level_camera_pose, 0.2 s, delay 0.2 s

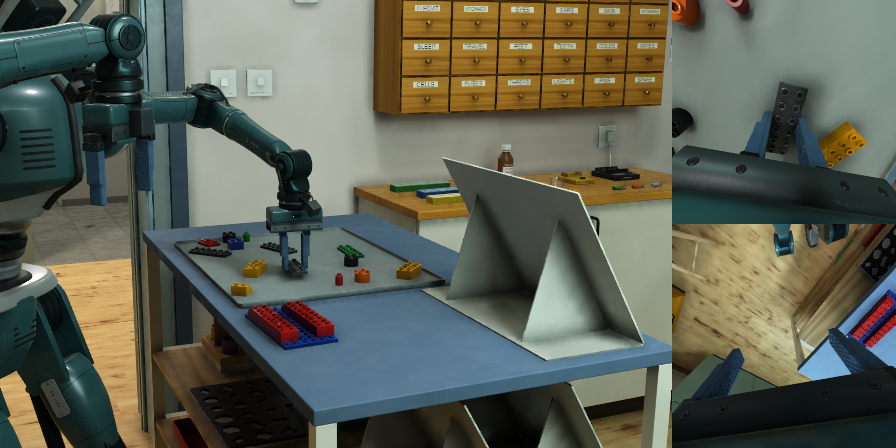R -297 217 1229, 0 100 0, 33 0 95, 110. L -85 477 1813, 1 100 0, -96 1 -28, 31. Base. Camera 503, 0 21 98, 100 0 0
R426554557500600500533500595110 L479619703501600500404501472031 B500500500

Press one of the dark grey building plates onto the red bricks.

L480612682501600500400501499021
